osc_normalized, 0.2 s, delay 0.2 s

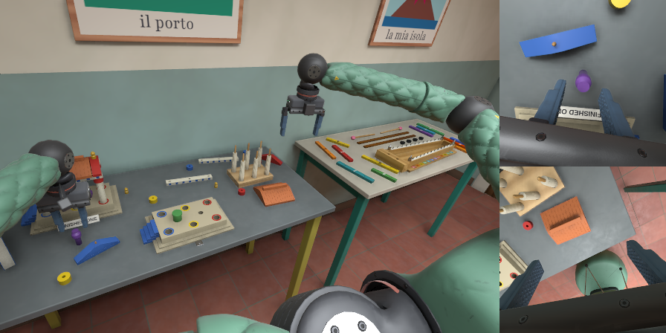R 739 24 267, 0 0 -100, 0 -100 0, 110. L 574 709 75, 0 0 -100, -17 98 0, 44. Camera -58 411 651, 82 -23 -53, -21 -97 9

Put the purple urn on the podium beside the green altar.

[0.000, 0.000, 0.000, 0.000, 0.000, 0.000, -1.00, 0.002, -0.003, -0.090, 0.000, 0.000, 0.000, 0.20]
